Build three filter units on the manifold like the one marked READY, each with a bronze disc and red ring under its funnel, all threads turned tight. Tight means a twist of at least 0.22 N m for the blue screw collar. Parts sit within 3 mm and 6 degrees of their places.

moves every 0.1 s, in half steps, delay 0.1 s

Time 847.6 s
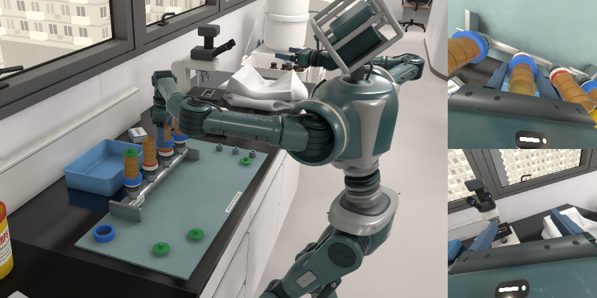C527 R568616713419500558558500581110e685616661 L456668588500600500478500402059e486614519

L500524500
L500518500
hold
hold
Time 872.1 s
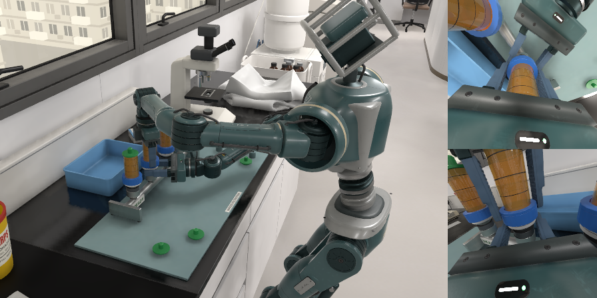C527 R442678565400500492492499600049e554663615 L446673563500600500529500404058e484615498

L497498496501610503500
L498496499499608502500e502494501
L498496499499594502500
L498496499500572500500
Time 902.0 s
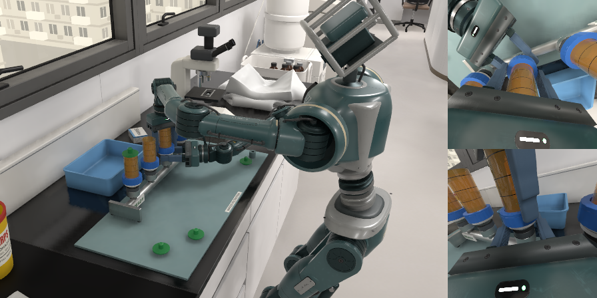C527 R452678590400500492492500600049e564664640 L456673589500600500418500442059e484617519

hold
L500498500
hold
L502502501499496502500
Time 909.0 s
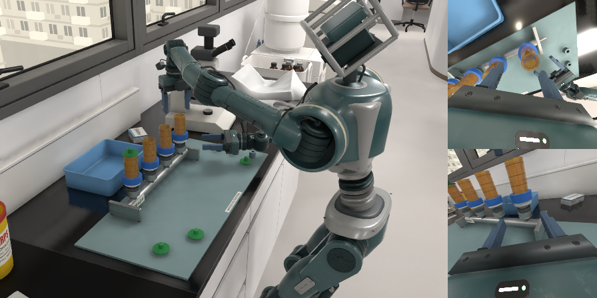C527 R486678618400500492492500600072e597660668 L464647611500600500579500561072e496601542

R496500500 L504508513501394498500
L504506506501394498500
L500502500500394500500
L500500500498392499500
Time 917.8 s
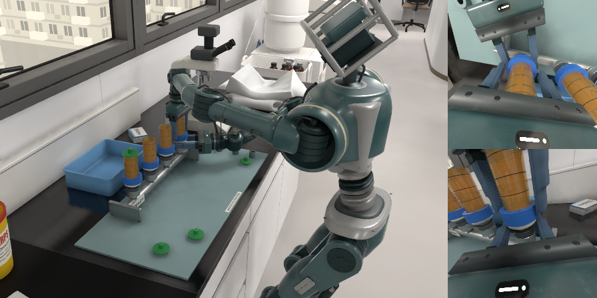C527 R462678616400500493493500600049e579661658 L465672614499600500480500402069e494615545

L500500500500390500500
L500500500500392500500
L500500500501392498500
L500500500499390497500
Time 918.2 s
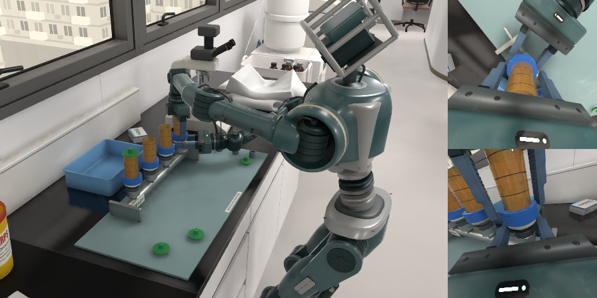C527 R462678616400500493493500600049e579661658 L465672614499600500557500418069e494615544

L501500498498390499500
L500500500498392499500
L500500500500390500500
L500500500500390500500
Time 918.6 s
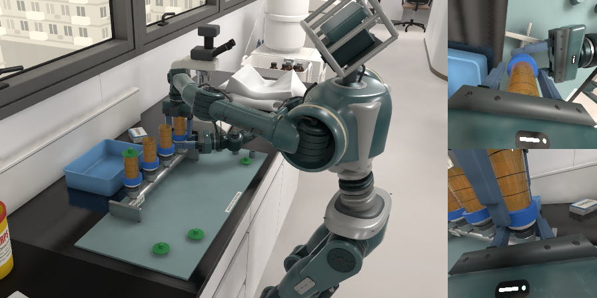C527 R462678616400500493493500600049e579661658 L465672614500600500597500474069e494614545

L501500498501390498500
L500500500501390498500
L500500500498392499500
L500500500498392499500
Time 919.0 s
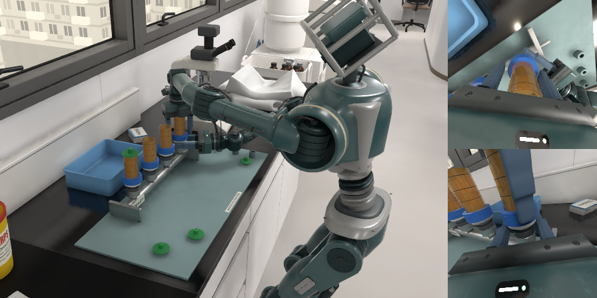C527 R462678616400500493493500600049e579661658 L465672614500600500585500553069e494614544

L500500500500390500500
L500500500501390498500e502488501
L500500500499390497500
L500500500498392499500
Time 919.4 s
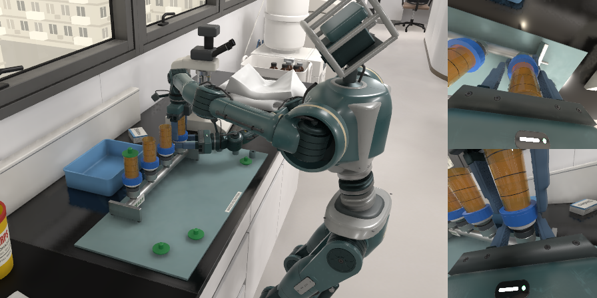C527 R462678616400500493493500600049e579661658 L465672614499600500521500598069e494612545

L500500500498392499500
L501500498500392500500
L500500500501390498500
L498502499501390498500
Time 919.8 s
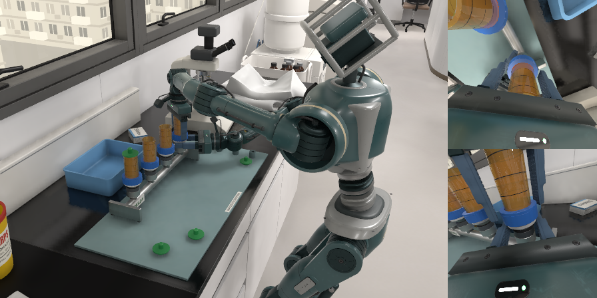C527 R462678616400500493493500600049e579661658 L466672614499600500444500583069e495611545

L498500499498390499500
L501500498498400499500
L500500500500418500500
L500500500501444498485
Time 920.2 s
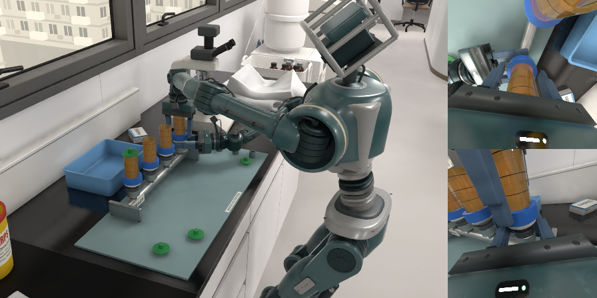C527 R462678616400500493493500600049e579661658 L465672614499600500402499520069e495610546

L500500500501474498500
hold
hold
hold
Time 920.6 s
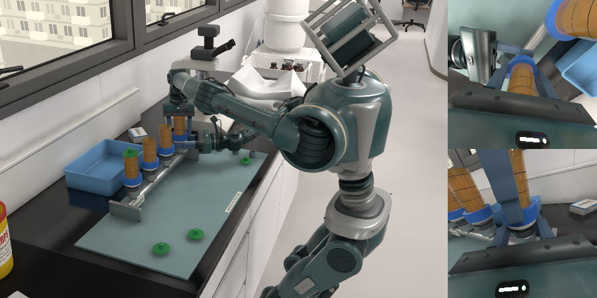C527 R462678616400500493493500600049e579661658 L466672614500600500400500494058e495609545

L498500499500500500494
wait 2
L500500500499528502500
L500500500499558502500
L500500500499584502500
L500500500502598501500
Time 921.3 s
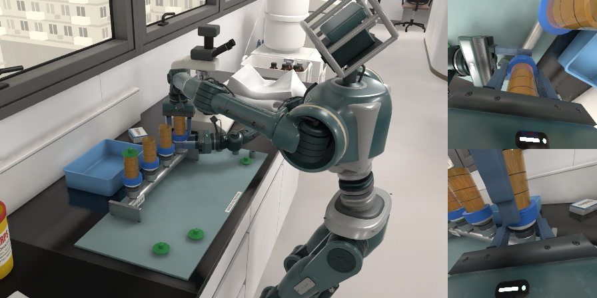C527 R462678616400500493493500600049e579661658 L465672614500600500402500522058e495610546

L500500500502606501500
L501500498501610503500
L501500498501610503500
L501500498500610500500
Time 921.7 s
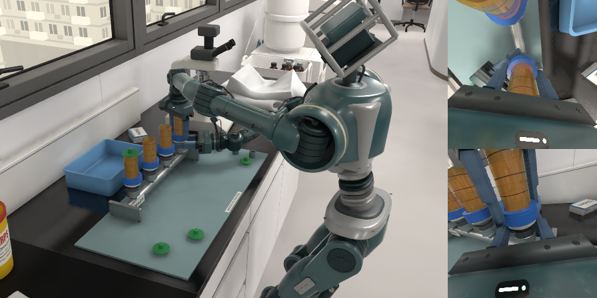C527 R462678616400500493493499600049e579661658 L465672614499600500446499584058e495612545

L501500498500610500500
L501500498502610501500
L501500498502610501500
L499500497499610502500
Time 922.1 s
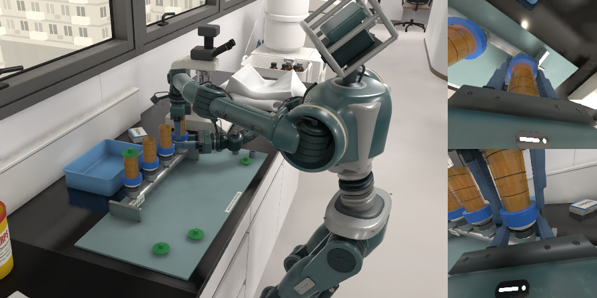C527 R462678616400500493493499600049e579661658 L465672614500600500514500599058e494613545

L499498497499608502500
L499498497502610501500
L499498497502610501500e497496496
L500498496500610500500
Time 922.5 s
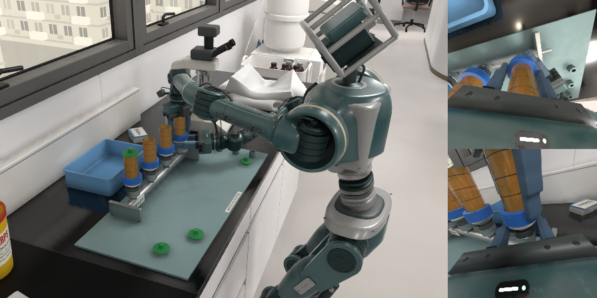C527 R462678616400500493493499600049e578661658 L465673615499600500581501558058e494614545

L500498496499608502500
L500498496499608502500
L497498496499610502500
L497498496500610500500
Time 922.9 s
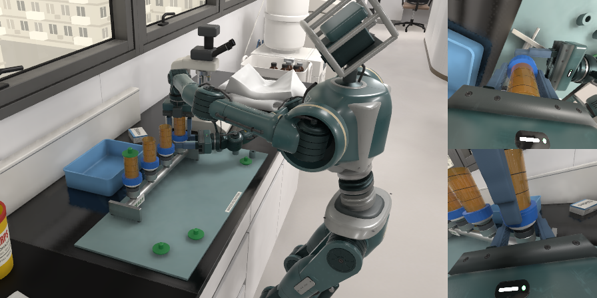C527 R462678616400500493493499600049e579661658 L466673615499600500596501472058e494614545

L497498496499608502500
L497498496501608503500
L497498496501610503500
L497498496501610503500
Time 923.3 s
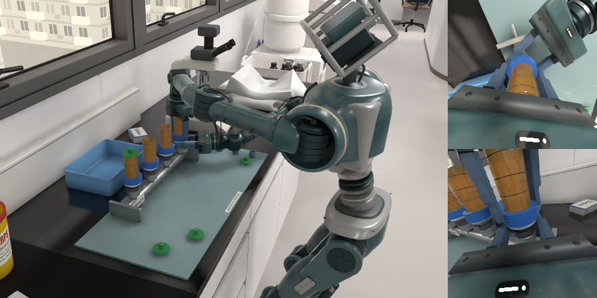C527 R462678616400500493493499600049e578661658 L466673614500600500555500416058e494615545

L496498498501610503500
L496496498501610503500
L496496498501610503500
L498496499501606503500
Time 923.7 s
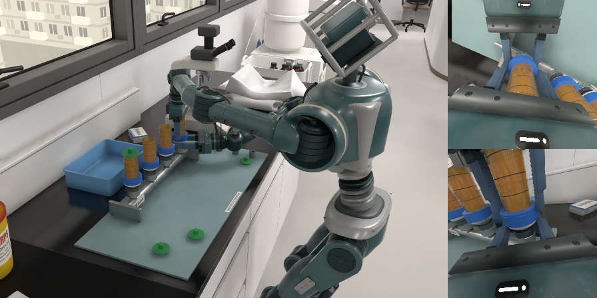C527 R462678616400500493493499600049e578661658 L466673614500600500478500403058e494616545

L498496499502590501500
L498496499500572500500
L498496499500540500500
hold
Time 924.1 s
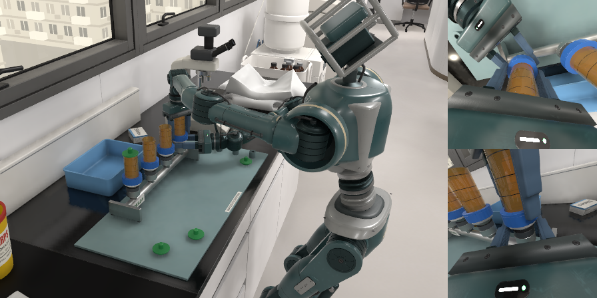C527 R462678616400500493493500600049e578661658 L466673614500600500420500441058e494617545

hold
L498496499500500500511
hold
hold
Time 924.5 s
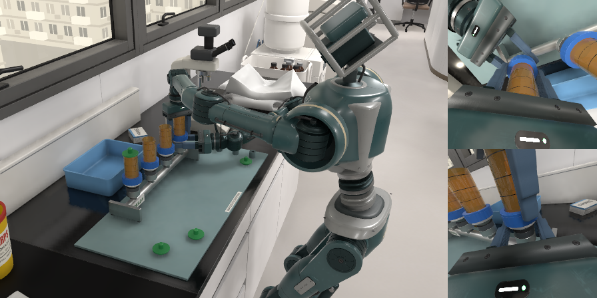C527 R462678616400500493493500600049e578661658 L465673614500600500418500442061e494617545

hold
L502502501500496500500
L503502499500474500500
L501502498500446500500
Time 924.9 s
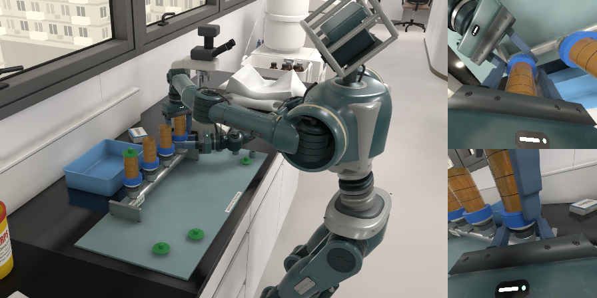C527 R462678616400500493493500600049e579661658 L465672614500600500419500442069e494617545

L500500500500418500500
L500498500500398500500
L500498500498392499500e504490502
L498500499499390497500
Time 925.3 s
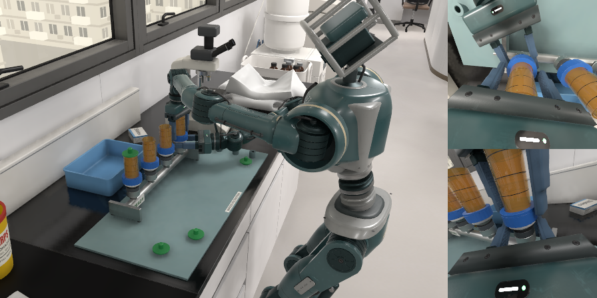C527 R462678616400500493493500600049e579661658 L466672614499600500471500404069e494616544

L500500500501390498500
L500502500500388500500
L500500500498388499500
L500500500499392497500
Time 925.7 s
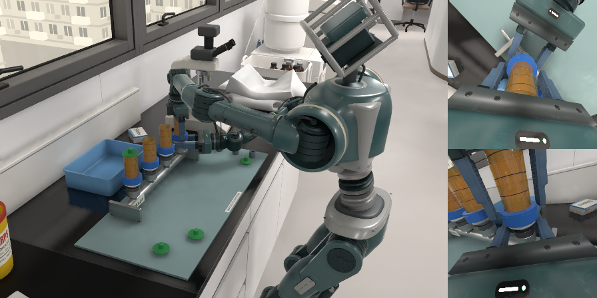C527 R462678616400500493493500600049e579661658 L465672614499600500550500414069e494615545

L500500500501408498500
L500500500500430500485
L500500500500460500500
hold
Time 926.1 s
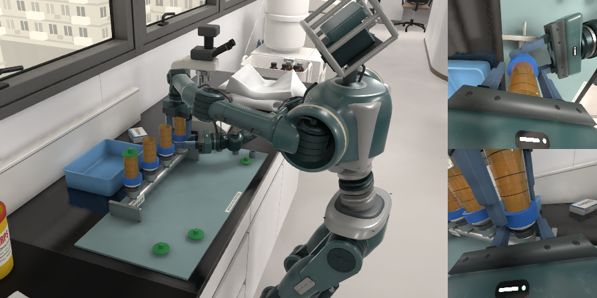C527 R462678616400500493493500600049e579661658 L465672614500600500591500458060e494615545

hold
hold
L500500500500500500493
L500500500500500500504
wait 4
L500500500500522500500
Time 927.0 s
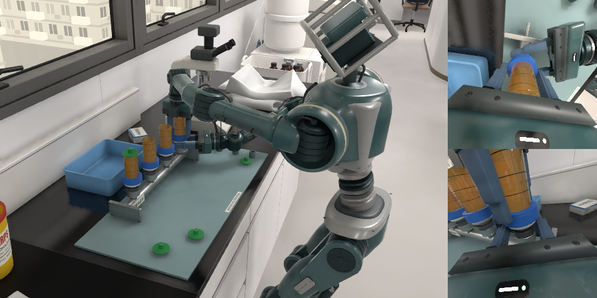C527 R462678616400500493493500600049e579661658 L465672614500600500592500460059e494615545

L500500500499548502500
L500500500501572503500
L500500500502586501500
L500500500500592500500
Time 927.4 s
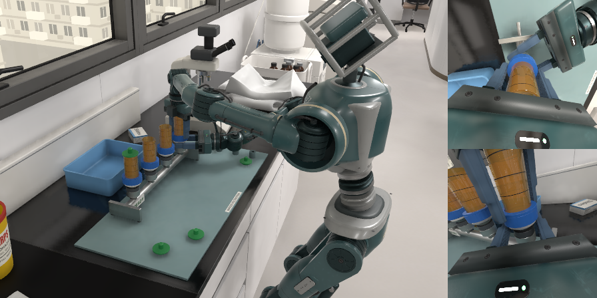C527 R462678616400500493493500600049e579661658 L465672614499600500569500428059e494615545

L500500500500594500500
L501498498502594501500
L501498498502592501500
L501498498499578502500
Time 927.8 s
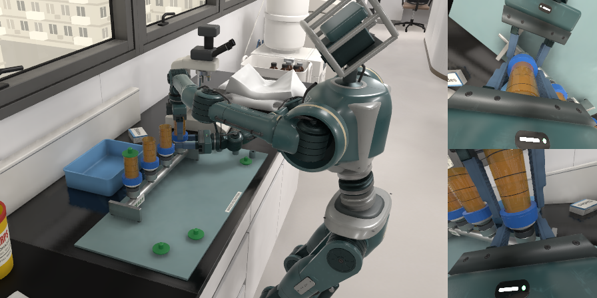C527 R462678616400500493493499600049e579661658 L465673614500600500500500400059e494616544

L501498498499562502500
L499500497500536500500
hold
hold
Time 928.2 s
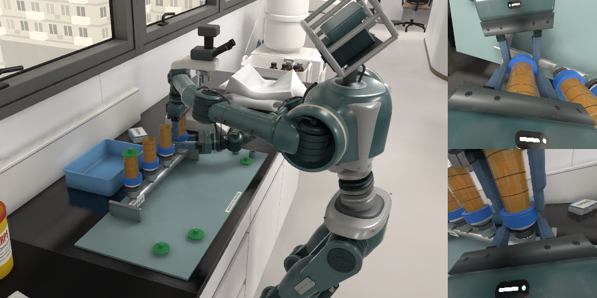C527 R462678616400500494494499600049e578661658 L466672614500600500473500404059e494616544

hold
R499500497498496499523 L499500497500504500513
hold
hold
hold
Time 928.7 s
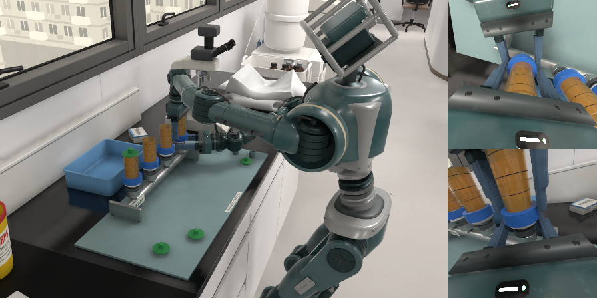C527 R462678615400500493493500600061e578661658 L465672614500600500471500404068e494616544

hold
hold
R502500501 L500498500500496500500
R504500500 L500496500500488500500
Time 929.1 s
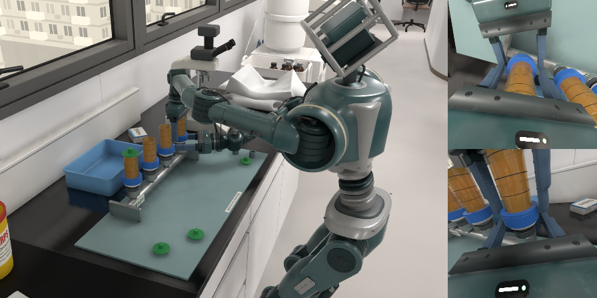C527 R462678615400500492492500600072e578661658 L465672614500600500471500404071e494616544

R515500501 L500488500500486500500
R528500503 L500476500
R546500506 L500458500
R566500507500502500500 L502442501
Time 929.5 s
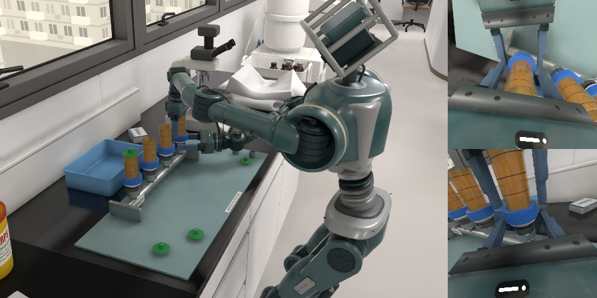C527 R465678616400500492492500600072e581661660 L465670614500600500478500402071e494615544

R578494515500504500500 L502434501
R578482531499506502500 L500434500
R576470550499510502500 L499444502
R568458564500514500500e568464544 L500460500
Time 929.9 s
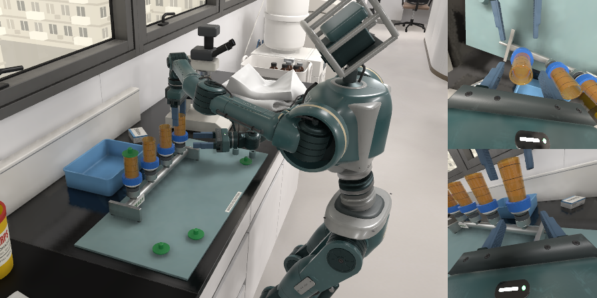C527 R481676619400500495495500600072e593660667 L465657614500600501478500402071e495609545

R564450573500514500500e567454541 L500476500
R559446577502514501500e571452536 L498486499
R557446581502516501500e574452531
R557446581499516502500
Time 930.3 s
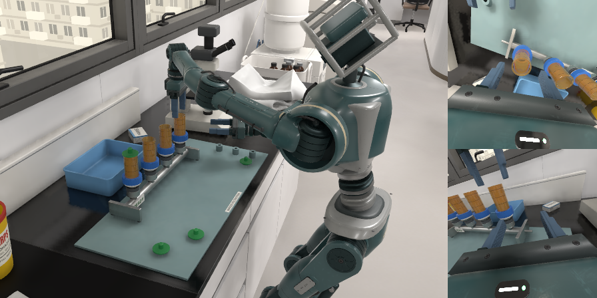C527 R495667634400501505505500600072e608651675 L465650614500600500478500402071e497606546

R558446579499516502500
R558444579500516500500 L500500500
R558444579500516500500
R557446578500514500500
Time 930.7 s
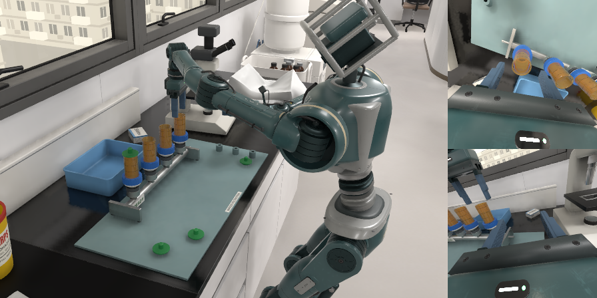C527 R508655650401500517517500599072e625641679 L465650614500600500478500402071e497606546

R558444579500516500500
R559444577500516500500
R559444577500516500500
R559446577500514500500
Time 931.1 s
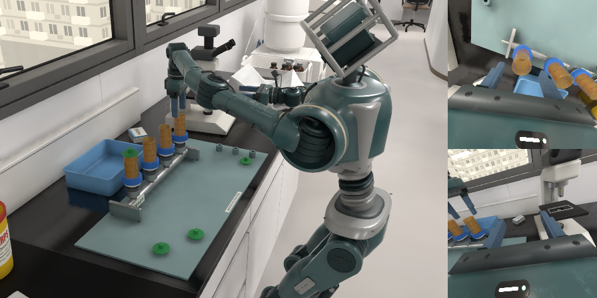C527 R521643667404500528528500596072e643630678 L465650614500600500478500402071e497606546

R561446578500514500500
R561444578500516500500
R559444577500516500500
R557446577500516500500
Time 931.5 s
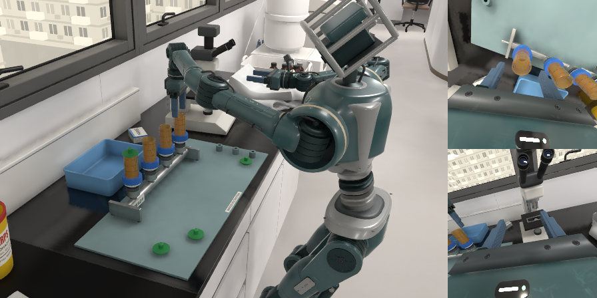C527 R534631683407501538538500593072e659621671 L465650614500600500478500402071e497606546

R550450573502514501500
R541456566502512501500e527490478
R526468554500510500500
R510478541500508500500
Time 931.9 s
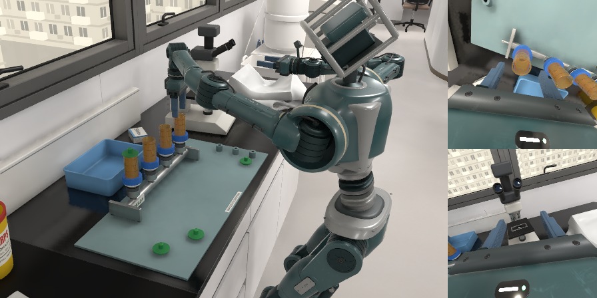C527 R545621698412500547547500588072e668616664 L465650614500600500478500402071e497606546

R502488528
R495496513500502500500
hold
R497500501
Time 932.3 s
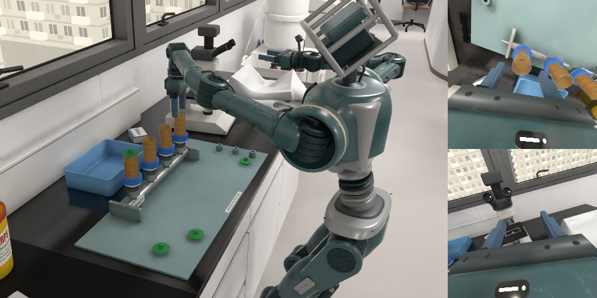C527 R547617704414500550550500586072e668616664 L465650614500600500478500402071e497606546

hold
hold
hold
L502498501500500500460
L502494501500500500460
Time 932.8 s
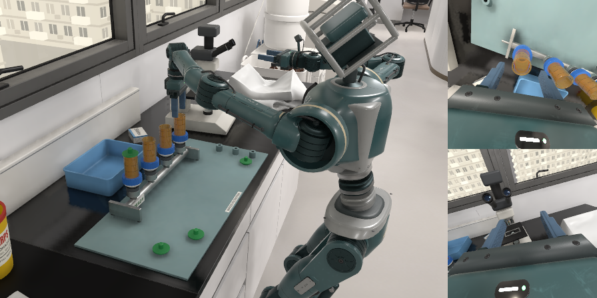C527 R546617705414500550550500586072e667616664 L465650614500600500478500402071e497606546

L509486500500500500464
L520482501
L542490501e494482486
L563506503498500499500
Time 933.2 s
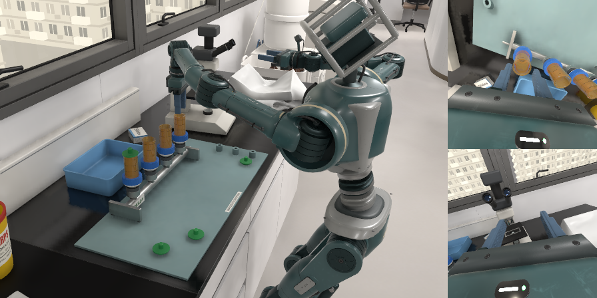C527 R546617705414500550550500586072e667616664 L468647614500600501478500402034e496603545

L579524504
L588540504
L590548503
L590552503
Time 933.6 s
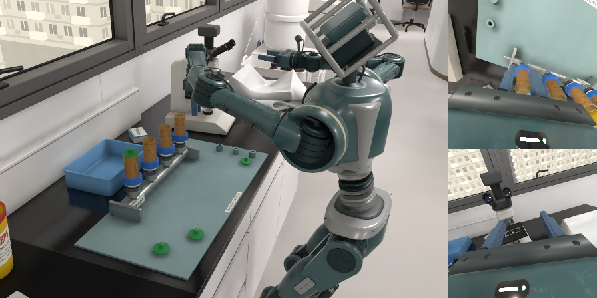C527 R546617705414500550550500586072e667616664 L483652615499600500478500402029e494603541

L589556505
L588558507
L585560505
L585562505499500497500
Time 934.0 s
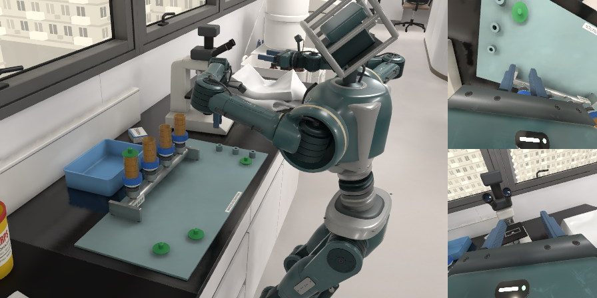C527 R546617705414500550550500586072e667616664 L504666617499600500478500402029e494608543

L580562505
L574560504
L563558503
L550552503
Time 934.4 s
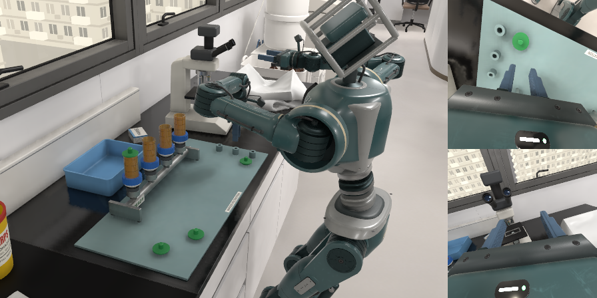C527 R546617705414500550550500586072e667616664 L519677617500600500478500402029e496613547

L533540501
L520528501
L509518500
L502510501
